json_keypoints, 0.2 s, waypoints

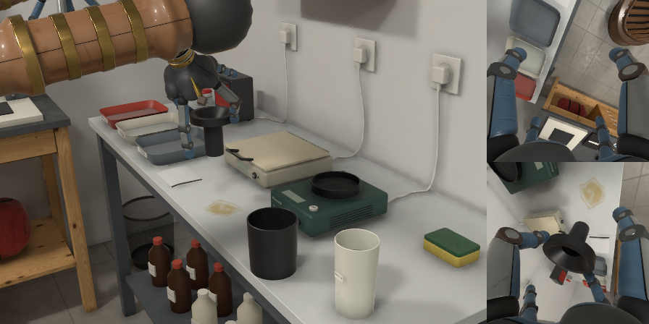R 744 201 232, 46 28 -84, -51 86 0, 102, tips 0 -60 178, 116 0 177, 0 62 179, -129 0 171. L 552 692 373, 5 -1 -100, -33 -94 -1, 195, tips 0 110 179, 110 0 179, 0 -110 179, -110 0 179. Camera 197 -981 633, 43 82 -37, 88 -48 -4
{"right": {"points": [687.9, 167.4, 332.9, 774.9, 148.9, 231.8, 712.2, 253.4, 232.2], "thumb": [0.0, -59.9, 178.3], "index": [115.9, 0.0, 177.2], "middle": [-0.3, 61.5, 178.6], "ring": [-129.0, 0.0, 171.1]}, "left": {"points": [545.9, 693.1, 493.2, 517.0, 590.0, 372.6, 588.0, 793.4, 374.2], "thumb": [0.0, 109.8, 178.8], "index": [109.9, 0.0, 178.8], "middle": [0.0, -109.9, 178.8], "ring": [-109.9, 0.0, 178.8]}}

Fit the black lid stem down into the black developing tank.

{"right": {"points": [680.6, 119.1, 341.0, 762.7, 101.8, 239.9, 713.4, 196.7, 240.2], "thumb": [0.0, -27.5, 167.5], "index": [115.8, 0.0, 177.3], "middle": [0.0, 12.6, 159.6], "ring": [-129.1, 0.0, 171.0]}, "left": {"points": [545.9, 692.6, 493.3, 517.1, 589.8, 372.5, 588.1, 793.2, 374.6]}}
